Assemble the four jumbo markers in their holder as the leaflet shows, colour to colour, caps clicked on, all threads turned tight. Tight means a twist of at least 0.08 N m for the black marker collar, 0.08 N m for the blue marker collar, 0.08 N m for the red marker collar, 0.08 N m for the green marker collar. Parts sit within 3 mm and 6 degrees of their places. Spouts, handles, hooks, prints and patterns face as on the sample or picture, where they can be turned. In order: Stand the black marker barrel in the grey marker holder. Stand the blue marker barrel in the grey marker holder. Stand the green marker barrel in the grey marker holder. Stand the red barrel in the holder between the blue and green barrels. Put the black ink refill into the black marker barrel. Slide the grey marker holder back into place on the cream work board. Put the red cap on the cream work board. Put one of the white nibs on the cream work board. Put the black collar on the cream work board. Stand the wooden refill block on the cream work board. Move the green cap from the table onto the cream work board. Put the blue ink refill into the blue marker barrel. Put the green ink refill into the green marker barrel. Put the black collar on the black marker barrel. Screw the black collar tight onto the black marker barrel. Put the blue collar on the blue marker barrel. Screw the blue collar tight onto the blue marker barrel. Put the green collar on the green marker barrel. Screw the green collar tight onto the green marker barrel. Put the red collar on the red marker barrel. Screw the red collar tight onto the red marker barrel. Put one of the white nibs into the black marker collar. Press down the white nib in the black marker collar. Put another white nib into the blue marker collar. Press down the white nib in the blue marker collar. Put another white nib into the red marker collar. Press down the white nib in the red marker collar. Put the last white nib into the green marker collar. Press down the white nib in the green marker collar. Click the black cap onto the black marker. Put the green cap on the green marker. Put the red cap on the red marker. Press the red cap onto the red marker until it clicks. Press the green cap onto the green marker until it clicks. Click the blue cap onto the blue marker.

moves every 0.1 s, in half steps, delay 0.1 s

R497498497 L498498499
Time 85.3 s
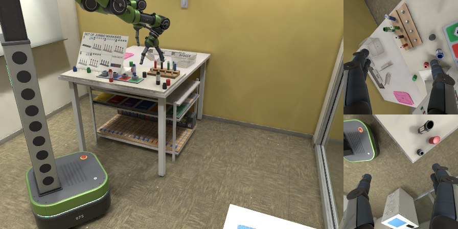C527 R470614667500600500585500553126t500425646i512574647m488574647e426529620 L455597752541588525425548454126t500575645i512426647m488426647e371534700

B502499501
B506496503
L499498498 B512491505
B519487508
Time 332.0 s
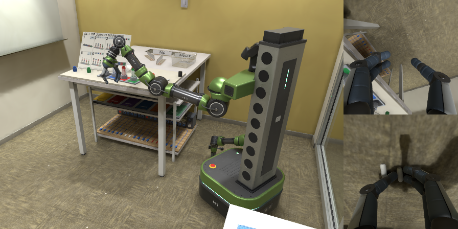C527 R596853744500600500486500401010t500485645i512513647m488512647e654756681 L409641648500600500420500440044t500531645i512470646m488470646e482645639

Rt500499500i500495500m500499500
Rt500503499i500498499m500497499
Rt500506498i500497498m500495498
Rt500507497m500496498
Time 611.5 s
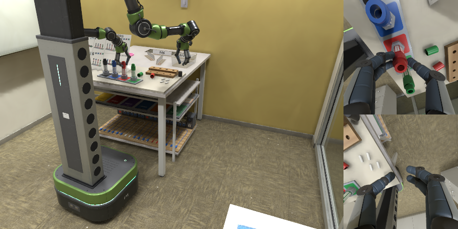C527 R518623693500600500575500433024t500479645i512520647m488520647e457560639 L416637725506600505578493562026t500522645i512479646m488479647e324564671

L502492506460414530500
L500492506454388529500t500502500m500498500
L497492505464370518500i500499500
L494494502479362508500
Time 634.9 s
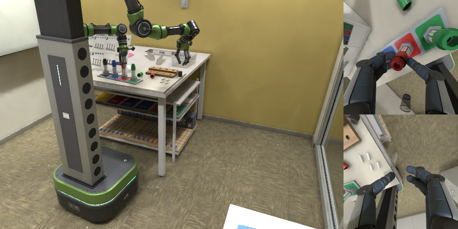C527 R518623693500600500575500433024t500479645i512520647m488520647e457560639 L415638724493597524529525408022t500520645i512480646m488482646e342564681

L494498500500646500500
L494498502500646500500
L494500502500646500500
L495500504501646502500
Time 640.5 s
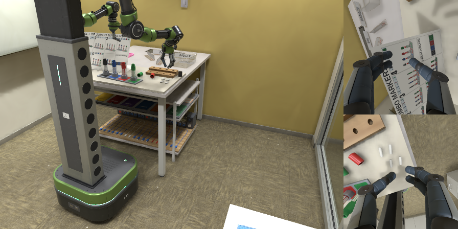C527 R494634708500600500577500436020t500481645i512518646m488517646e445562638 L404602781532582548454558433036t500527645i512474647m488474647e347561695

L445492505471408471500
L439494498467408472500
L435494489464408475500
L428496480463408477500
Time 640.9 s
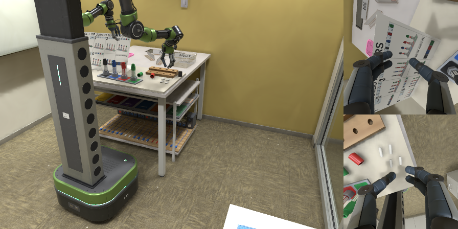C527 R494633708500600500577500436020t500481645i512518646m488517646e445562638 L395600783521584549505549413036t500527645i512474647m488474647e344562695

L419496470461410480500
L413494462460410484500
L407494455461410486500
L404494454463408487500
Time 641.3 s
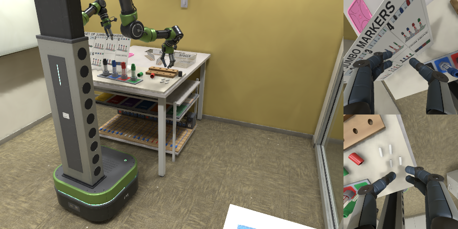C527 R494634708500600500577500436020t500481645i512518646m488517646e445562638 L382600779509592537554527420036t500527645i512474647m488474647e340563693

L406492461469406486500
L409492469475402486500
L412490474482402486500
L412490474486400485500
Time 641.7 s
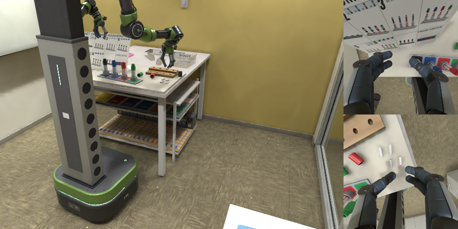C527 R494633708500600500577500436020t500481645i512518646m488517646e445562638 L367599773500598521589509456036t500527645i512474647m488474647e335564686

L412492472488400487500
L411494471491400488500
L412494468493400489500
L414494466493400489500
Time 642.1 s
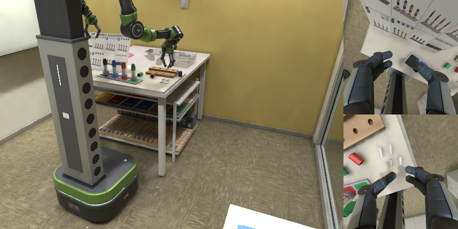C527 R494633708500600500577500436020t500481645i512518646m488517646e445562638 L352598769499599513599500511036t500527645i512474647m488474647e333564676

L417496463493400491500
L419498460493400491500
L422500459494400493500
L427500462494402493500
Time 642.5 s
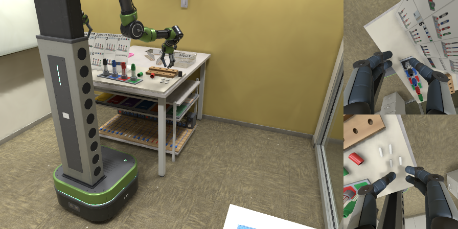C527 R494633708500600500577500436020t500481645i512518646m488517646e445562638 L338597763499600507578497563036t500527645i512474647m488474647e335564665

L435502466495404495500
L440504471493408496500
L452504478493420498500
L463502485496434499500
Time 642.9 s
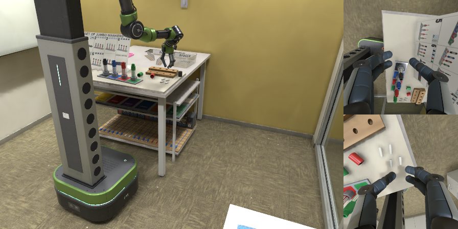C527 R494633708500600500577500436020t500481645i512518646m488517646e446562638 L327598758500600503533498594036t500527645i512474647m488474647e337562657

L479502491498458501500
hold
L495500497
L497500497500498500500
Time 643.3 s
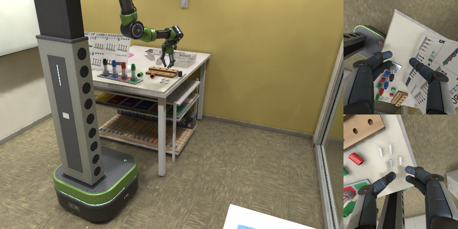C527 R494633708500600500577500436020t500481645i512518646m488517646e446562638 L322598756500600500504500600036t500527645i512474647m488474647e337562656

hold
hold
R499504498 L499502498
R499516498e500516500 L499516498e499518502
R499534498e500536500 L499534498e499536502
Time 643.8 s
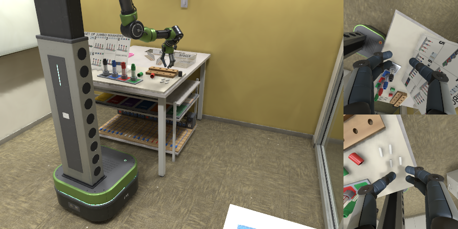C527 R494634708500600500577500436020t500481645i512518646m488517646e446562638 L322598756500600500503500600036t500527645i512474647m488474647e337562655

R499552498e500552500 L499552498e499552502
R498564499e502556501 L499564498e500556500
R498564499e502556501 L500566500e500556500
R500560500e502554501 L499562498e500556500
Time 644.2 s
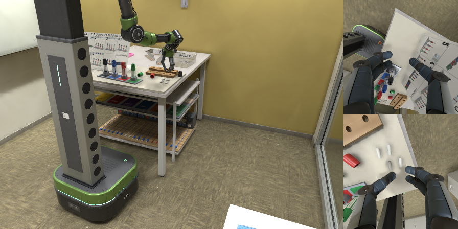C527 R494641708500600500577500436020t500481645i512518646m488517646e446569638 L322606756500600500503500600036t500527645i512474647m488474647e337569655

R500554500e501556502 L499556498e501556502
R499544498e500556500 L499544498e499556504
R499528498e499544498 L499528498e499544504
hold
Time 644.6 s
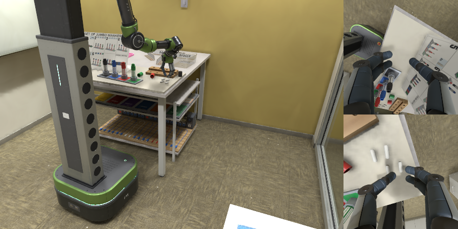C527 R494651708500600500577500436020t500481645i512518646m488517646e446578638 L322616756500600500503500600036t500527645i512474647m488474647e337578655

hold
L498500499
hold
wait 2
R499522498502498499500
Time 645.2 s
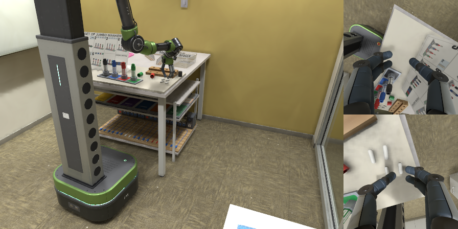C527 R494652708500600500577500436020t500481645i512518646m488517646e446581638 L322617756500600500503500600036t500527645i512474647m488474647e337581656

R499542498
R499556498
R500554500
R499538498501500502500
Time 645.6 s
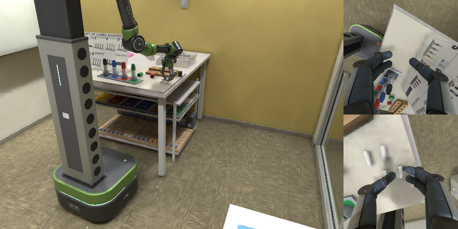C527 R494659708500600500577500436020t500481645i512518646m488517646e446581639 L322617756500600500503500600036t500527645i512474647m488474647e337581656

hold
R499506498
hold
hold
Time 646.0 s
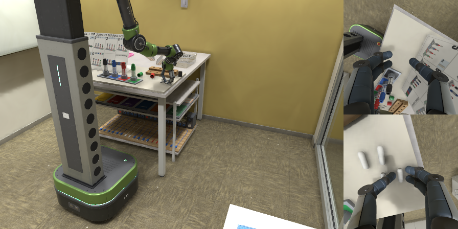C527 R494662708499600501577501436019t500481645i512518646m488517646e448581640 L322617756500600500503500600036t500527645i512474647m488474647e337581656

hold
Rt500504500i500496500m500496500
hold
Rt500505500
R499502498499500498500t500505500i500496500m500496500
Rt500505500i500496500m500496500
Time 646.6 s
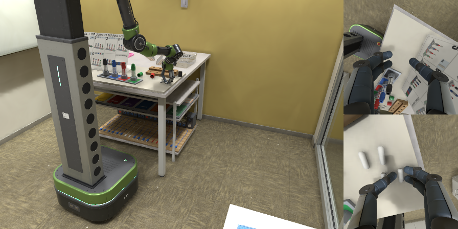C527 R494662708499600501577501436014t500483646i512515646m488514646e448581640 L322617756500600500503500600036t500527645i512474647m488474647e337581656

Rt500505500m500496501
Rt500506499i500496500m500496500
Rt500501499i500496500m500495500
Rt500502499i500499500m500498499
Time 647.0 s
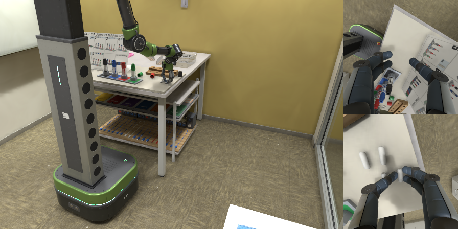C527 R494662708500600501577501437008t500486646i512512646m488511647e448581640 L322617756500600500503500600036t500527645i512474647m488474647e337581656

Rt500506498i500498499m500496498
Rt500508497i500498498
hold
R500492500i500497499
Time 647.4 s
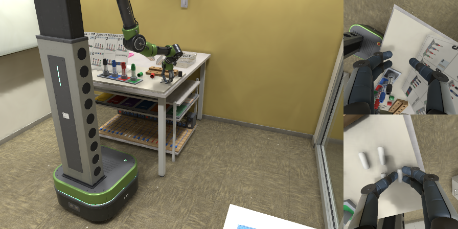C527 R494662708500600501577501436007t500486646i512511646m488510647e448581640 L322617756500600500503500600036t500527645i512474647m488474647e337581656

R502474506500498500500i500496499m500496499
R506452523502494499500t500505499
R511434549503490497500
R514420573505486496500
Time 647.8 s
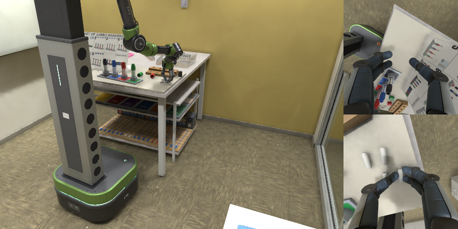C527 R494659709500600501578501437007t500488645i512512647m488511647e448581640 L322617756500600500503500600036t500527645i512474647m488474647e337581656

R510410590509482495500
R500404598513478496500
R485400597517474495500
R464406589524472496500
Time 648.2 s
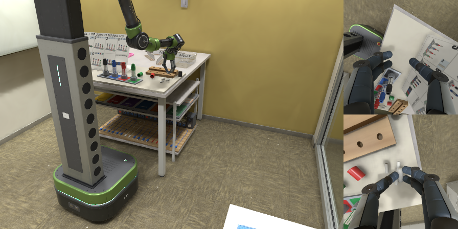C527 R496646723502600505583501445007t500487646i512511647m488511647e452578647 L322617756500600500503500600036t500527645i512474647m488474647e337581656

R439422573531472498500
R416448550537474500500
R400472530544478500500
R390488514548482499500
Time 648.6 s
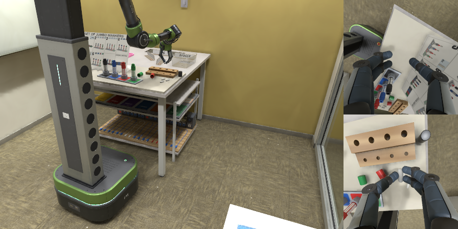C527 R489632736502598521591506459007t500487646i512511647m488511647e450578649 L322617756500600500503500600036t500527645i512474647m488474647e337581655

R385498503549488499500
R381500497551492498500
R381498496551496496500
R383494497550500494500
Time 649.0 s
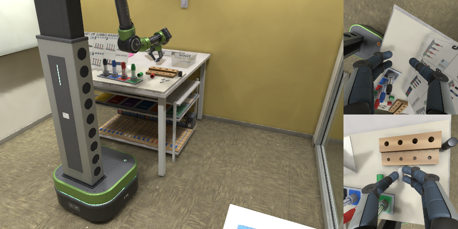C527 R470631739501589546594515470007t500487646i512511647m488511647e439582636 L322617756500600500503500600036t500527645i512474647m488474647e337581655

R385488496550504493500
R389484497549508491500
R392480499548510487500
R397478501547512483500
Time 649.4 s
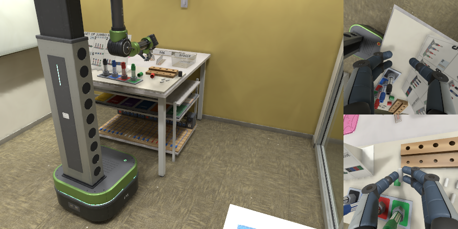C527 R451629740505572569595518473007t500487646i512511647m488511647e429583619 L322617756500600500503500600036t500527645i512474647m488474647e337581656

R397476503546514479500
R396478508543514476500
R389480512540516472500
R380484514538516471500
